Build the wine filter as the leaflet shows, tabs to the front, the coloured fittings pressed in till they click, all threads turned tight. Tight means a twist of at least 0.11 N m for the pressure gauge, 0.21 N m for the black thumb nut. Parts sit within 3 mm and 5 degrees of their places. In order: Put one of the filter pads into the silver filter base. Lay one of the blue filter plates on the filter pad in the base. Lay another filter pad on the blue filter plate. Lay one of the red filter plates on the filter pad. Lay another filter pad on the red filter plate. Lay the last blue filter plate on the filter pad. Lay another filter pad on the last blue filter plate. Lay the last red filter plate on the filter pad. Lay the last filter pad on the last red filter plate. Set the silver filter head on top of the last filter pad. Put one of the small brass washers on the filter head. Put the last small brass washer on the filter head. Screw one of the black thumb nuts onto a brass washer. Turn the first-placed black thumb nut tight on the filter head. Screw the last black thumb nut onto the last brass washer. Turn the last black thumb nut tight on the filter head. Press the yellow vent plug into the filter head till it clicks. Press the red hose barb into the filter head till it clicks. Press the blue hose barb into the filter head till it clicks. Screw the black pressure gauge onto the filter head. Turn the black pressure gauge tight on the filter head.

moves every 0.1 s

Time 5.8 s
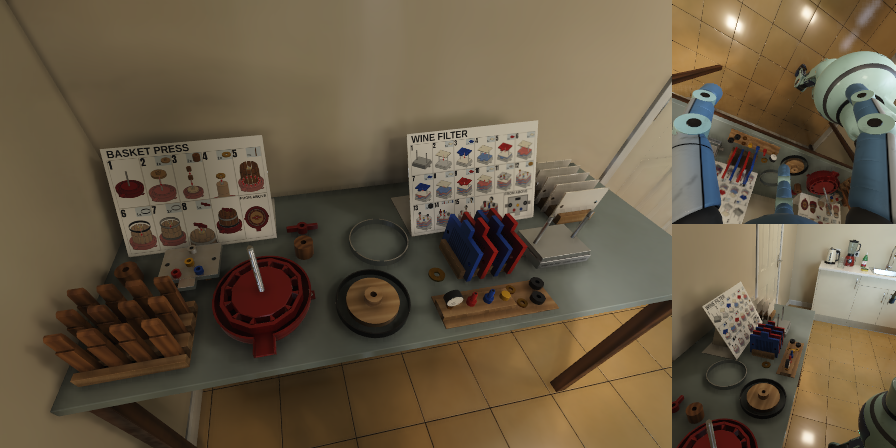C543 R633572256500600500401501485142t500418647i571541647m429541647e546507253 E491544

hold
R500497500
R500491501e500490499
R500487500501500500500e500483498
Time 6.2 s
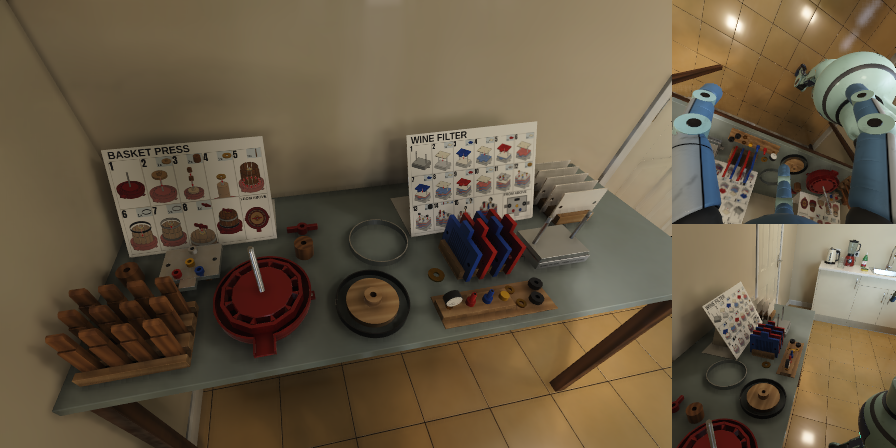C543 R633572257500600501401501485142t500418647i571541647m429541647e545508254 E491544

R500487501e500482498
R500495501e500491499
R500500498499500500500
hold
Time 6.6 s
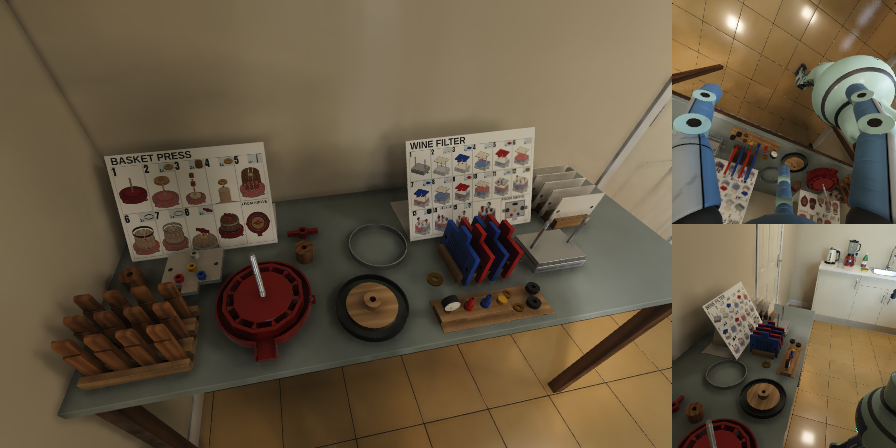C543 R633573256500600501401501485142t500418647i571541647m429541647e546506253 E491544

hold
R500499501
Rt500504500i496498500m504498500
R501502504500498500500t500512500i490494500m510494500
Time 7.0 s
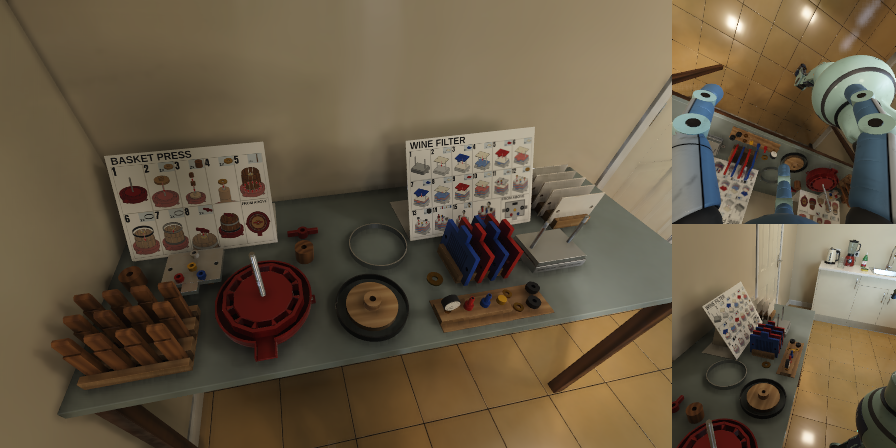C544 R633573256501600501401501485142t500421647i568539647m432539647e546506253 E491544

R502505509500496501500i490494500m510494500
R504510520500492502500t500510499i491495499m509495499
R505514531500488502500t500506500i491495500m509495500
R507520542501484502500t500505500i490495500m510495500
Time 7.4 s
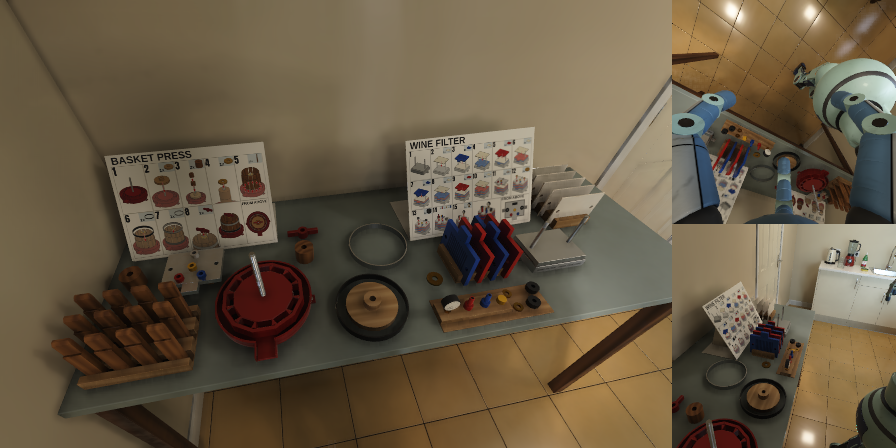C543 R635578267498600500404498471114t500434647i556532647m445532647e550506253 E491544

R508524549501481503500t500505500i490494500m510494500
R509526554500479503500t500507500i490494500m510494500
R509527556501479502500t500508500i490494500m510494500
R508528556501479502500t500508500i490494500m510494500
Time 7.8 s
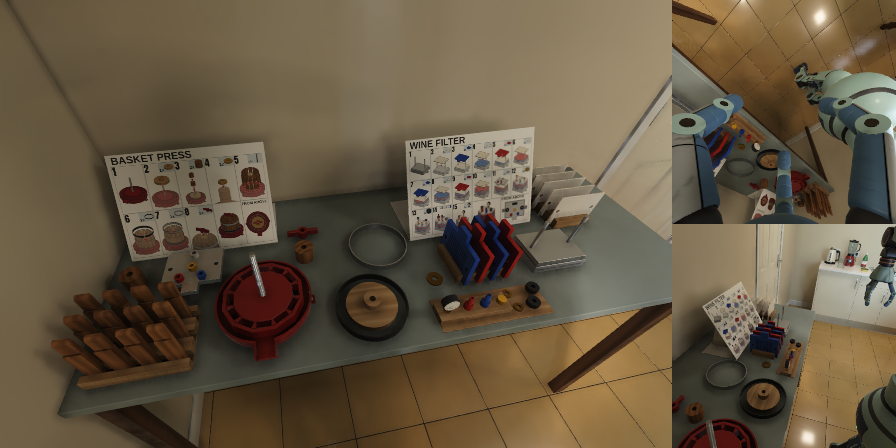C543 R638590291494600498418494443089t500442647i543525647m457525647e562507257 E491544

R507528557501478502500t500508500i490494500m510494500
R507525551501481501500t500508500i490494500m510494500
R505522543502484501500t500509500i489494500m511494500
R504517532502488500500t500511500i489494500m511494500
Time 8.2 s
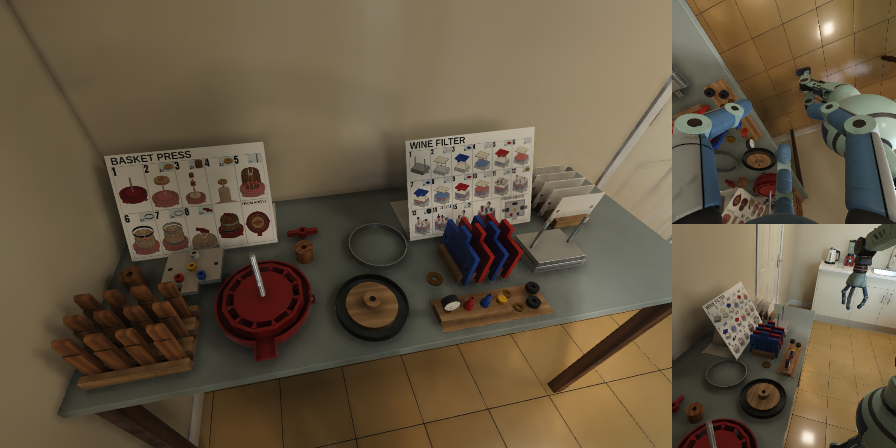C543 R641600311492600497437492423064t500453647i531518647m469518647e575511267 E491544

R503511522501491500500t500512500i489494500m511494500
R502505512501495500500t500512500i489494500m511494500
R501502505t500512500i495497500m505497500
Rt500513500i495497500m505497500
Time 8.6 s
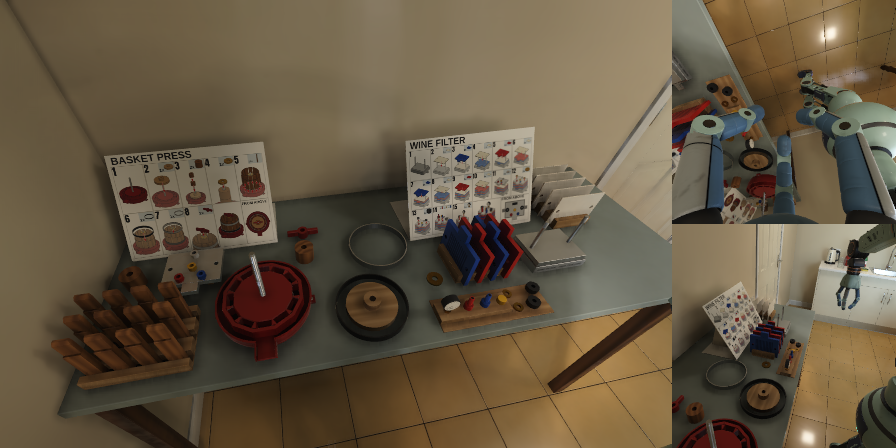C543 R641603316492600497442493419038t500468647i521512647m479512647e578513271 E491544

Rt500513500
Rt500507497i489493495m511493495
Rt500503500i499499500m501499500
Rt500508497i490494495m510494495
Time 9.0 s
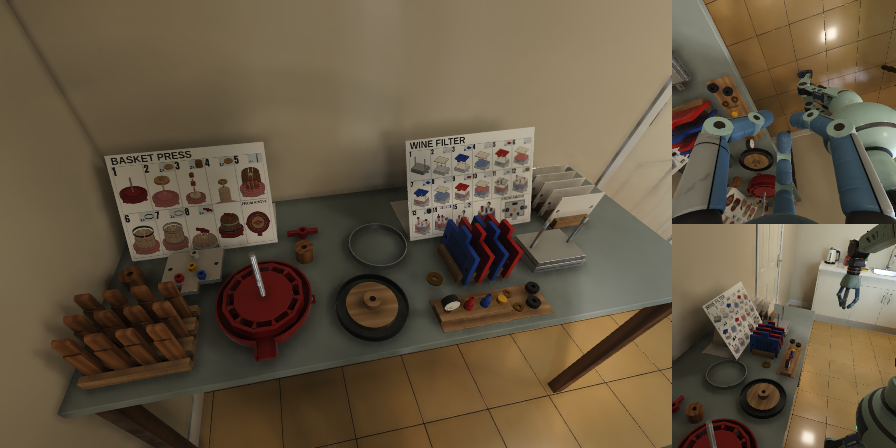C543 R641602316492600497442493419022t500478646i515508645m485508645e578513271 E491544

Rt500501500i499500500m501500500 B502498500
Rt500500501i504502502m496502502 B506494500
Ri507504503m493504503 B510489501
Ri505503502 B515483501
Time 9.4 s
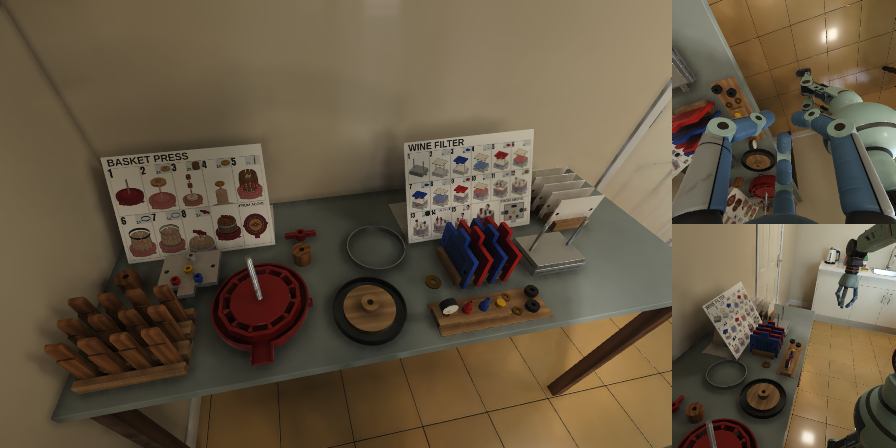C543 R641602316492600497442493419024t500479646i517510646m483510646e577513270 E491544

B519479501
B522475501
B525472502
B528469502
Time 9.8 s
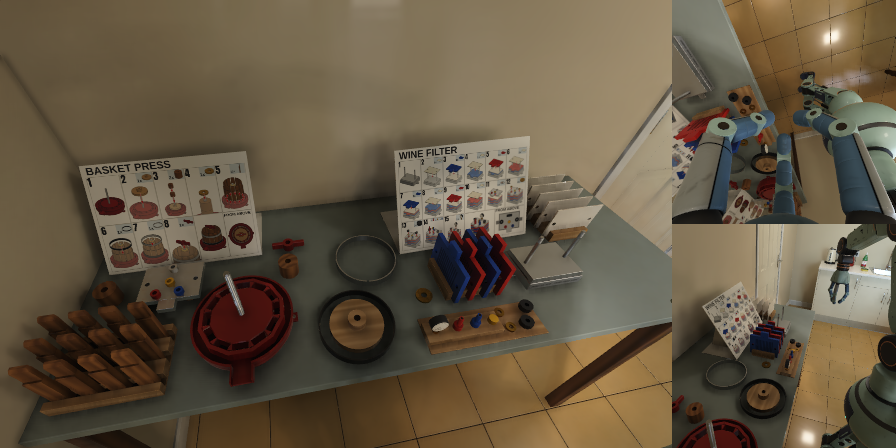C543 R641602316492600497442493419026t500479647i518510647m482510647e577513269 E491544

B530467502
B531465502
B533463502
B533463502
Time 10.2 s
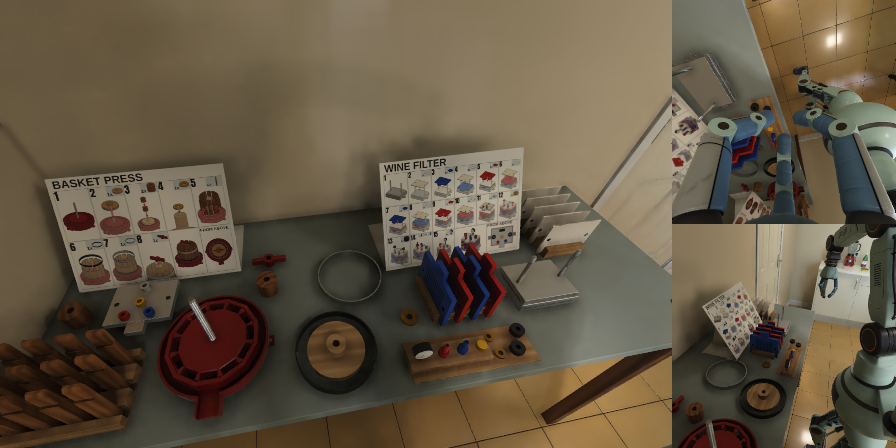C543 R641602316492600497442493419026t500479647i518510647m482510647e576513269 E491544

B533463502
B532464502
B531466502
B529468502
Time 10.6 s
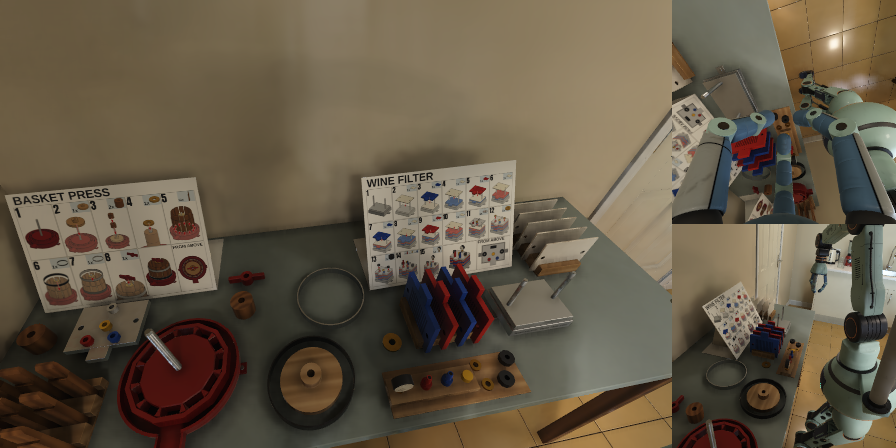C543 R641603316492600497442493419026t500479647i518510647m482510647e576513269 E491544

B526471502
B523475502
B520478501
B516482501
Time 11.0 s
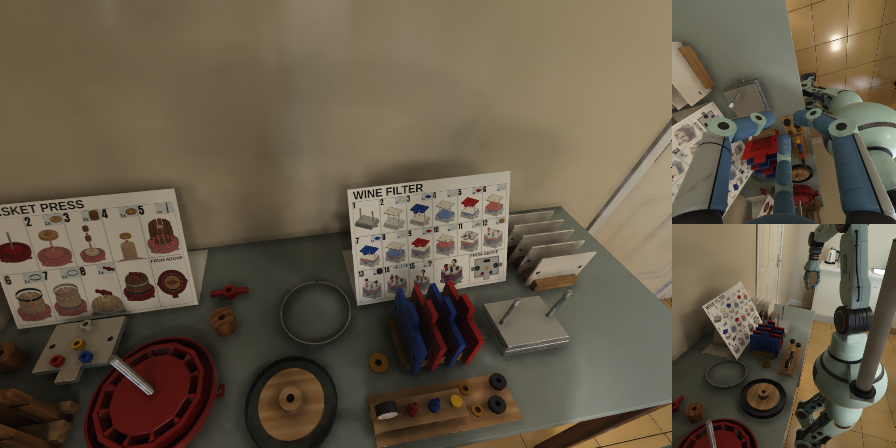C544 R641602316492600497442493419026t500479647i518510647m482510647e577513270 E491544

B512486501
B507492500
B503497500
hold
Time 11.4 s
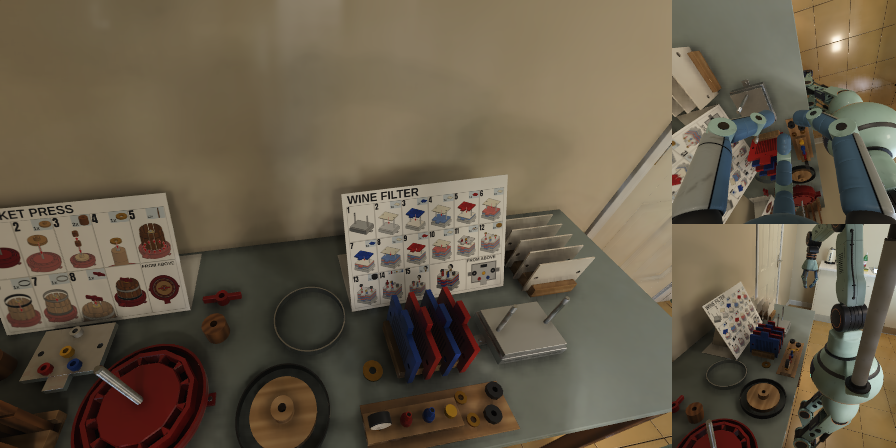C543 R641603316492600497442493419026t500479647i518510647m482510647e578513271 E491544

hold
hold
hold
R501502505500498500500
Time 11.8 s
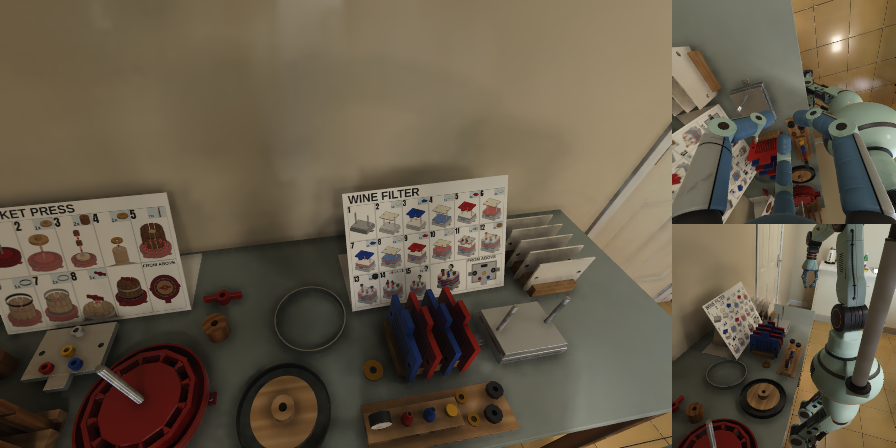C543 R641603316492600497442493419026t500479647i518510647m482510647e578513271 E491544

R501505511500496500500
R502510522500492500500
R503515532501488500500
R504521543501485500500
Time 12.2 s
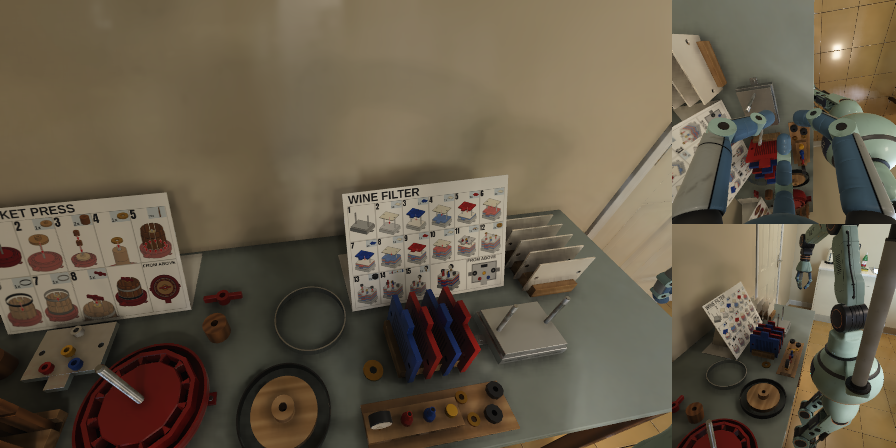C543 R642608327493600496454493411026t500479647i518510647m482510647e582516276 E491544

R505524551501482500500
R505526556502480499500
R505528558502479499500
R504528557503478498500
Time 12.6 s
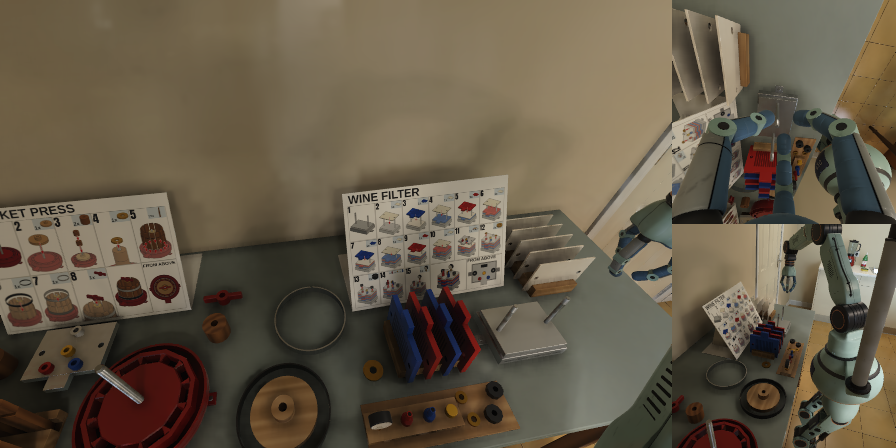C543 R645619352495600495483495402026t500479647i518510647m482510647e590527292 E491544

R504528557503479498500
R504525552503481498500
R503522545504483498500
R502516533504487498500
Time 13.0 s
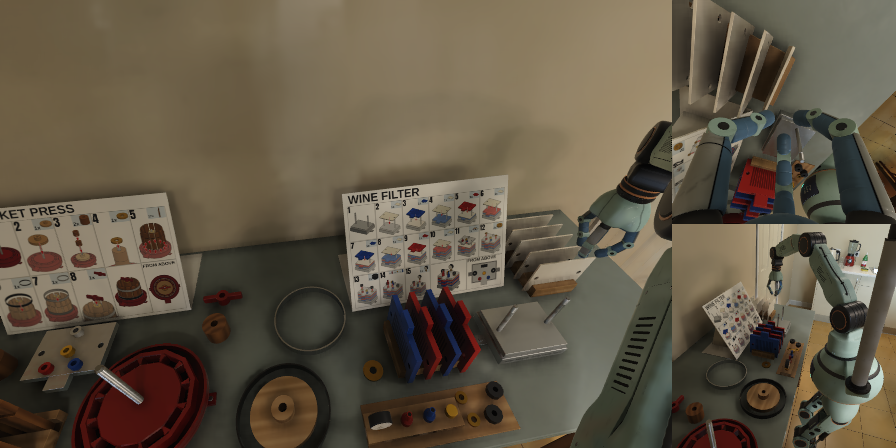C544 R646630372498600498510499401026t500479647i518510647m482510647e595542306 E491544

R501512523503491498500
R501506513
R501502505501498499500
hold
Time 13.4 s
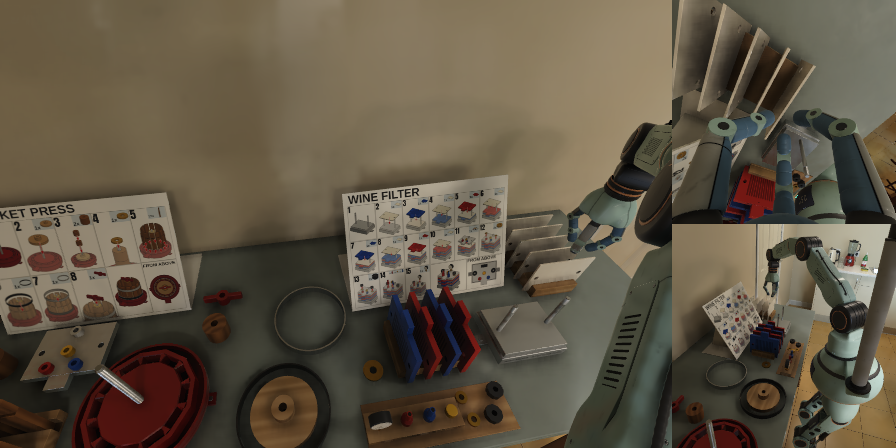C543 R646632377500600500517500401026t500479647i518510647m482510647e596547310 E491544

R500500500
hold
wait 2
R500504499
R500509498
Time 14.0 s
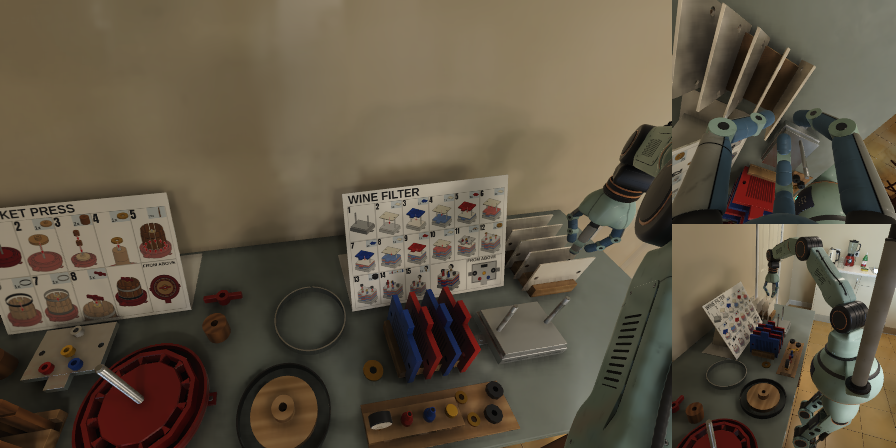C543 R646633377500600500517500401026t500479647i518510647m482510647e596547310 E491544

R500515497500501501500
R499519496
R499519497
R500515498
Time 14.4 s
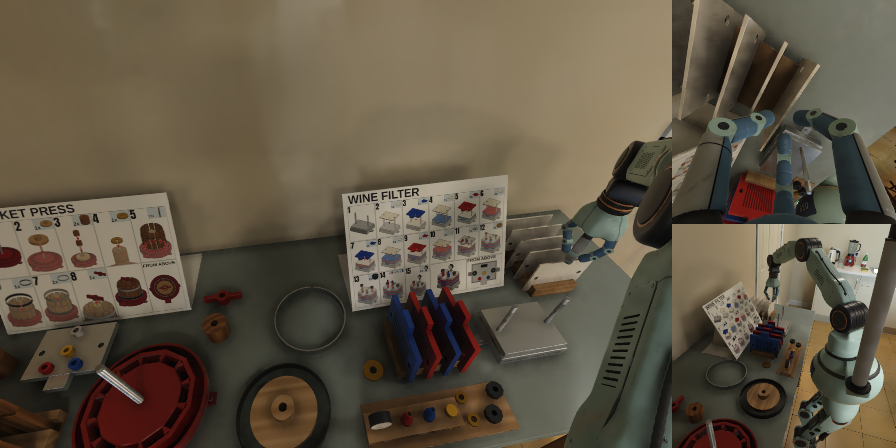C543 R646641376499600500516500401026t500479647i518510647m482510647e597548310 E491544

R500513499
R500513499
R500512500
R500510500
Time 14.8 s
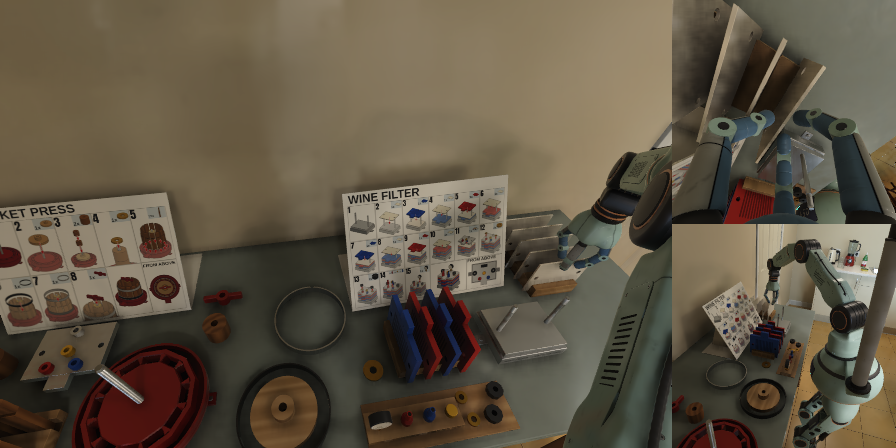C543 R646646376499600500516500401026t500479647i518510647m482510647e598550311 E491544

R500506500
hold
hold
R500500500t500505500i496498500m504498500
hold
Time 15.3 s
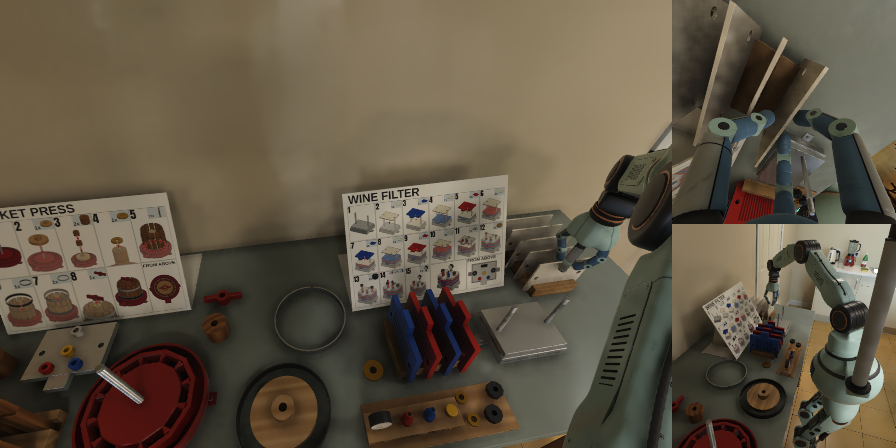C543 R646647376499600500516500401025t500480647i517510647m482510647e598550311 E491544

Rt500505500i496497500m505497500
Rt500505500i495497500m505497500
Rt500505500m505497500
Rt500505500i495497500m505497500
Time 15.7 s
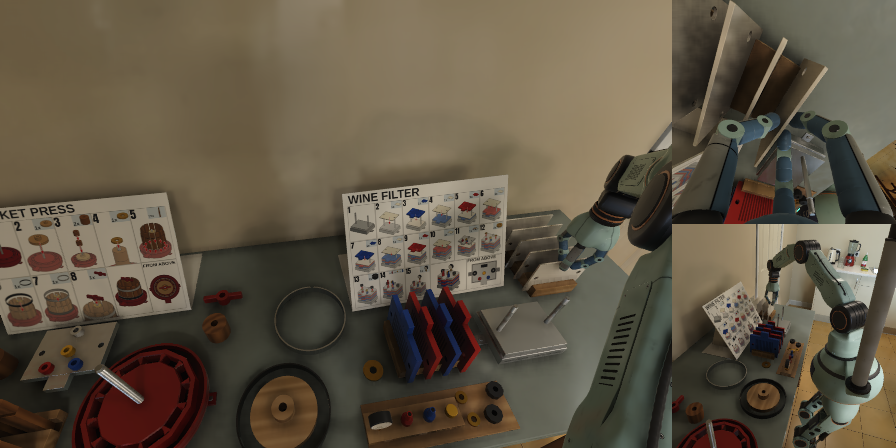C543 R646647376499600500516500401011t500487647i512507647m488507647e598551311 E491544

Rt500505500i495497500m505497500
Rt500500499i495497500m503498500
Rt500500499i494496499m500500499
Rt500506498i494496497m506496497
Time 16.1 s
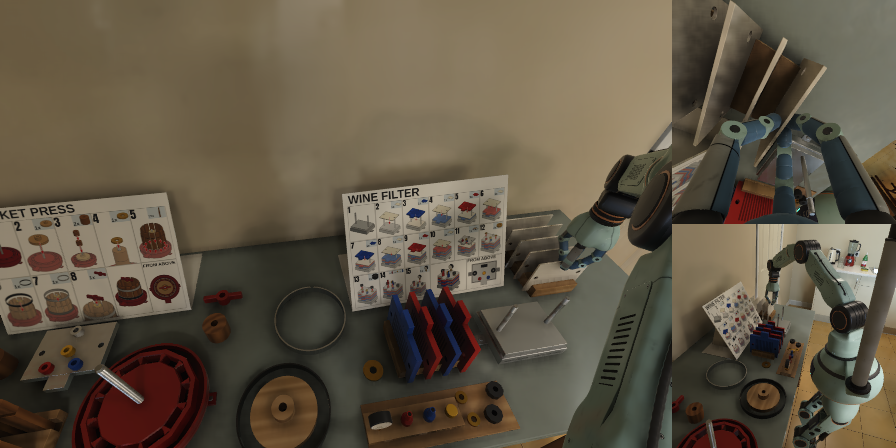C543 R646647376499600500516500401006t500487647i508505648m491506647e598550311 E491544

Rt500515493i487492490m516491490
Rt500522488i479487483m523486483
Rt500523486i477484480m524484480
Rm523484481
Rm522484482
Rt500521487
hold
R500499500
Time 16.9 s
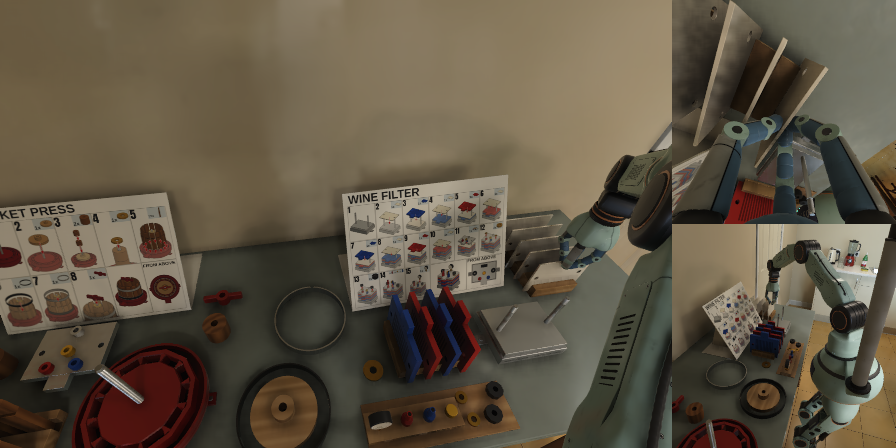C543 R646647376499600500516500401000t500491646i506505646m495505645e598551311 E491544

R500497500
R500494500
R500488500
R500482500i478483481m521483482
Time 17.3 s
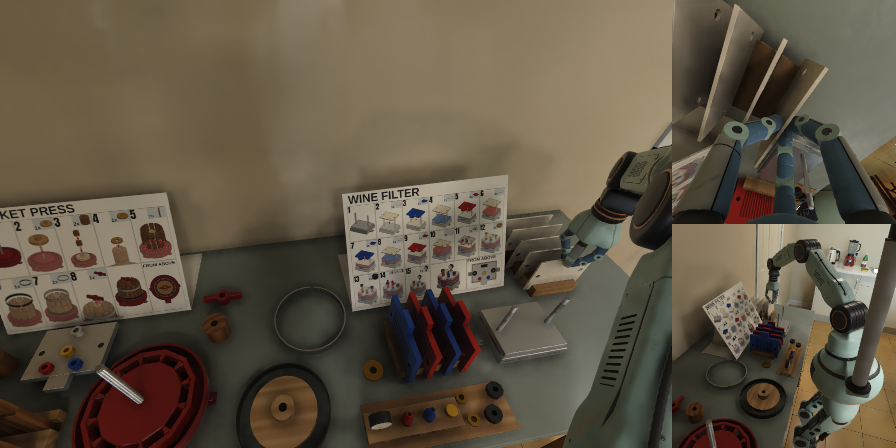C543 R646645376499600500516501401000t500491646i506505646m495505645e597549311 E491544

R500477500
R500472500
R500465500499501500500
R500459500
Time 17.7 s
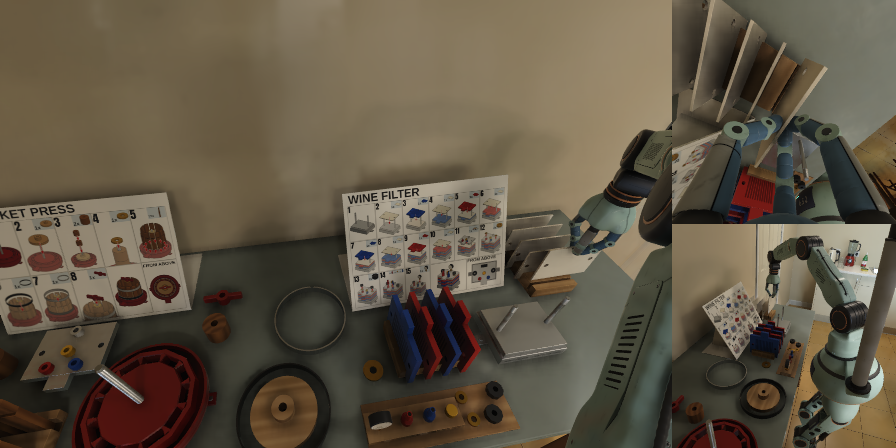C543 R646632376500600500515500401000t500490646i506504646m495504645e596545309 E491544

R500456500500500500500
R499461500
R499472498502499501500i479483482m520482482
R498483495504498501500
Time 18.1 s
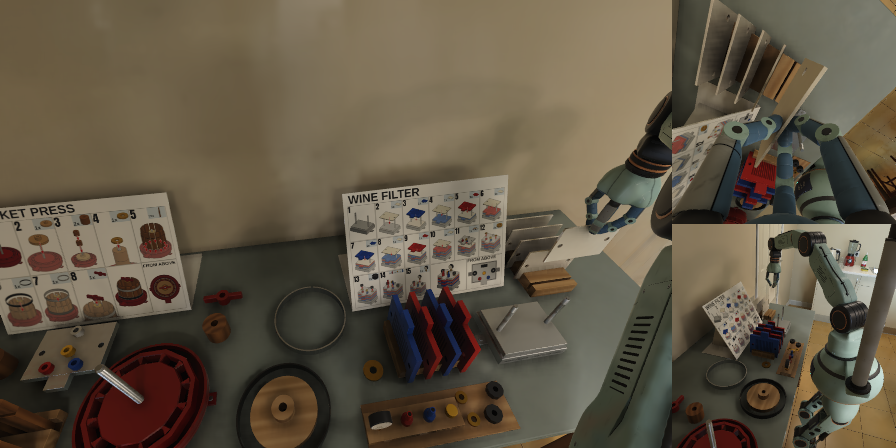C543 R646616375499600501516502401000t500490646i506504646m495504645e594541305 E491544

R496493492508496502500
R494500488512494503500
R491503482517493504500
R488504477521493506500
